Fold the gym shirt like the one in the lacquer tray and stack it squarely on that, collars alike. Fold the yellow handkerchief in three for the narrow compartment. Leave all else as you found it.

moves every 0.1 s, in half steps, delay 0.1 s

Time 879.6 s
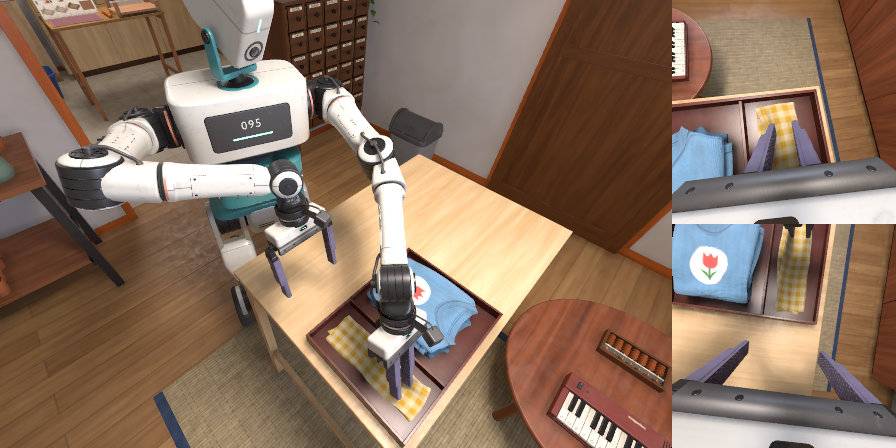C546 R481658355514598485427500432128e400579346 L533682299513592462428483433030e522604398

R462490508504500505500 L507504505
R461490506504500505500 L508502506
R457488505504500505500 L508500506
R456488503504500505500 L506502508
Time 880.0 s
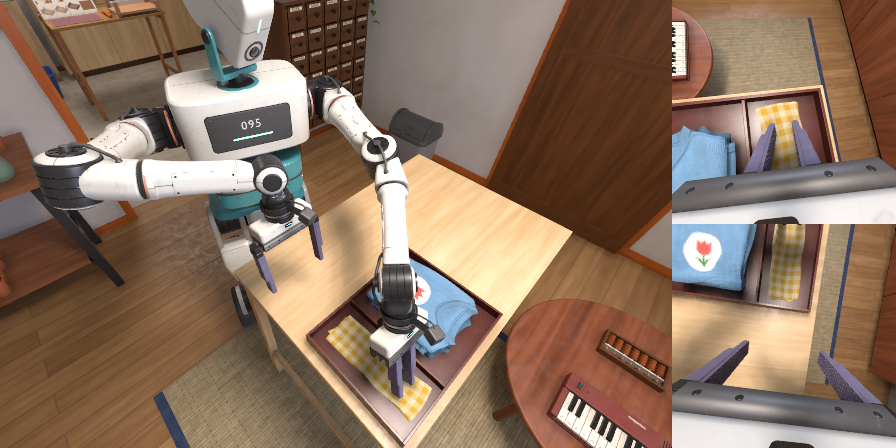C546 R472656356511599488427500432128e392578345 L534683301513592462428483433030e524604399

R454488501505500503500 L509500508
R453488500505500503500 L510500509
R452488501505500506500 L510502509
R454490501505500506500 L510502509
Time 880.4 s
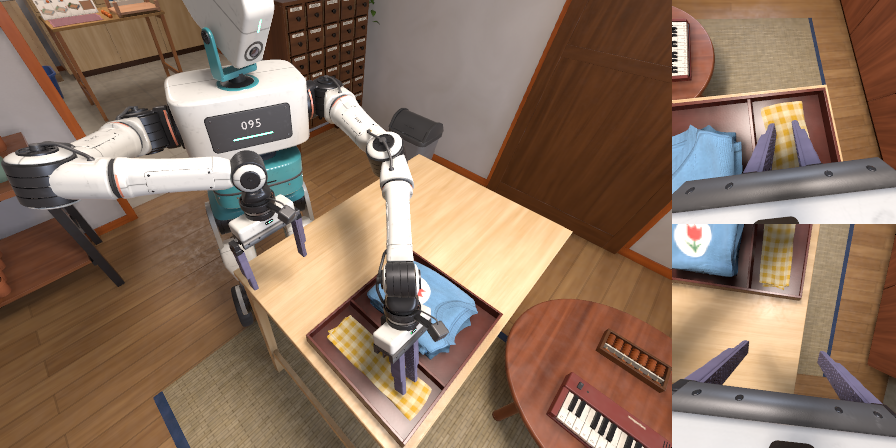C546 R462653356509599492427501432128e383577344 L536683303513592462428483433030e528603401

R454490501504500505500 L509500508
R455490499504500505500 L506500508e508488504
R456490497504500505500 L505500506
R457492499504500505500 L503500503
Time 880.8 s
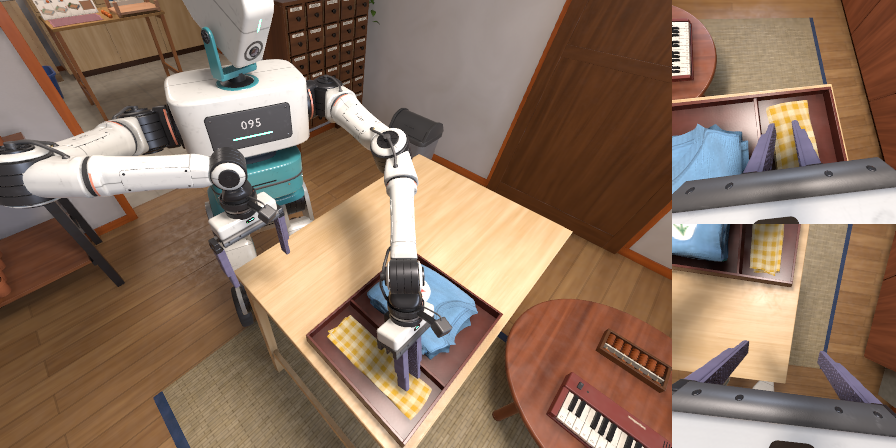C546 R452651356506600495427500432128e375576344 L538683304513592462428483433030e530601402

R462492498504500505500
R466492500504500505500
R469494500504500505500 L500496500
R473496499504500505500 L500490503
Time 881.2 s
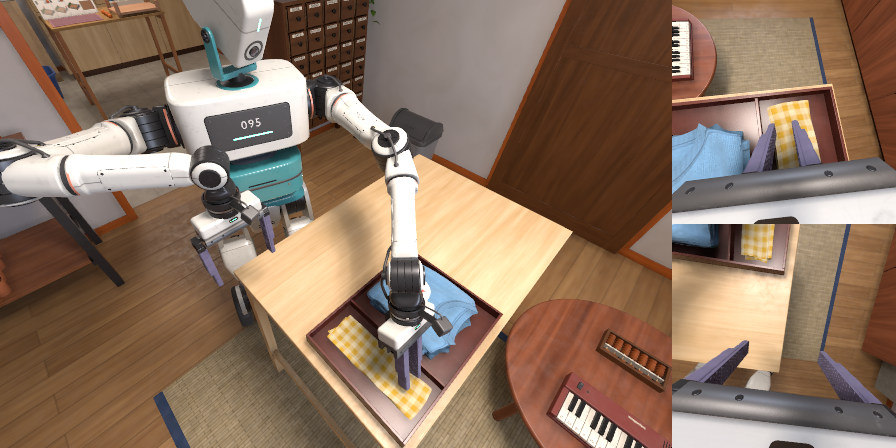C546 R444649356503600497427500432128e368577345 L538683304513592462428483433030e530601402

R476498499505500503500 L498482504
R480498498505500503500 L498478507
R484500500e491494505 L496472508
R488500502 L495470509
